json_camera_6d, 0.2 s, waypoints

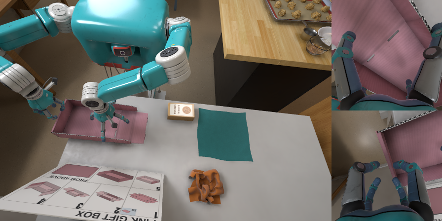R -484 2 691, -5 49 87, 38 82 -44, 45, tips 0 -30 123, 27 0 123, 0 28 123, -30 0 123. L -256 46 732, -4 46 89, -8 88 -46, 126, tips 0 97 107, 81 0 117, 0 -97 108, -82 0 117. Base. Camera 1488, 5 -46 -88
{"right": {"position": [-0.484, 0.002, 0.691], "rotation": [0.925, -0.306, 0.225, 0.377, 0.815, -0.440], "gripper": 0.045, "thumb": [0.000, -0.030, 0.123], "index": [0.027, 0.000, 0.123], "middle": [0.000, 0.028, 0.123], "ring": [-0.030, 0.000, 0.123]}, "left": {"position": [-0.256, 0.046, 0.732], "rotation": [0.996, 0.093, -0.005, -0.085, 0.883, -0.462], "gripper": 0.126, "thumb": [0.000, 0.097, 0.107], "index": [0.081, 0.000, 0.117], "middle": [0.000, -0.097, 0.108], "ring": [-0.082, 0.000, 0.117]}, "base": [0.000, 0.000, 0.000]}

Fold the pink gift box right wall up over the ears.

{"right": {"position": [-0.482, 0.004, 0.690], "rotation": [0.973, -0.174, 0.154, 0.228, 0.846, -0.482], "gripper": 0.046, "thumb": [0.000, -0.029, 0.123], "index": [0.030, 0.000, 0.123], "middle": [0.000, 0.029, 0.123], "ring": [-0.030, 0.000, 0.123]}, "left": {"position": [-0.254, 0.048, 0.736], "rotation": [0.996, 0.092, -0.007, -0.084, 0.882, -0.464], "gripper": 0.126, "thumb": [0.000, 0.093, 0.110], "index": [0.081, 0.000, 0.117], "middle": [0.000, -0.092, 0.111], "ring": [-0.081, 0.000, 0.117]}, "base": [0.000, 0.000, 0.000]}
